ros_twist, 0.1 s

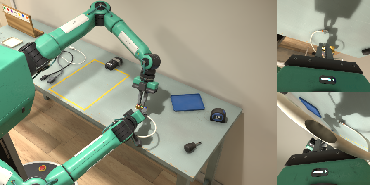R 551 368 912, -3 95 -32, -64 -26 -73, 17. L 513 428 896, -2 -42 -91, 100 2 -4, 11. Camera 991 -479 1836, -36 67 -65, 88 47 -1

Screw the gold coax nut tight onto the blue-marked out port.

right_twist: {linear: {x: 0.000, y: 0.000, z: 0.000}, angular: {x: 0.00, y: 0.00, z: 0.00}}
right_gripper: {position: 0.017}
left_twist: {linear: {x: 0.000, y: 0.000, z: 0.000}, angular: {x: 0.00, y: 0.00, z: 0.00}}
left_gripper: {position: 0.000}
